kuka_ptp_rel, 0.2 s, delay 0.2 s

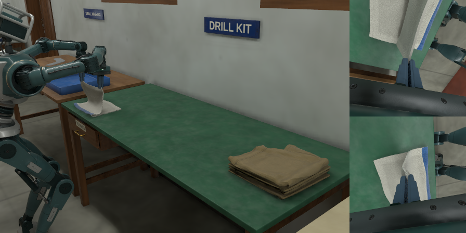R joints 100 25 -93 87 -76 95 -33, 474 -90 965, -11 -1 -99, -99 -8 11, 3. L joints 104 37 -97 98 107 -92 -21, 446 144 968, -10 -2 -99, -98 -15 11, 3. Torso joints 336. Base. Camera -282 -2037 1519, 51 78 -35, 83 -56 -4

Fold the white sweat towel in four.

R: PTP_REL {A1 1.64, A2 1.49, A3 1.20, A4 4.84, A5 1.41, A6 0.64, A7 3.77}
R: GRIP(0.0)
L: PTP_REL {A1 1.77, A2 1.81, A3 1.39, A4 4.79, A5 1.38, A6 -1.00, A7 3.49}
L: GRIP(4.3)
